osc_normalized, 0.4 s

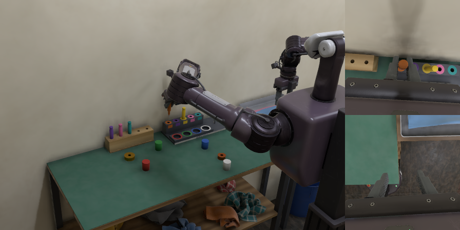R 469 -249 192, 0 0 -100, 12 -99 0, 60. L 714 212 155, 57 3 -82, 5 -100 0, 16. Base. Camera -765 1017 1038, 76 -43 -49, -47 -88 4

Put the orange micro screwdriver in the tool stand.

[0.000, 0.000, 0.000, 0.000, 0.000, 0.000, -0.08, 0.002, 0.006, -0.043, 0.000, 0.000, 0.000, 1.00, 0.000, 0.000, 0.000]
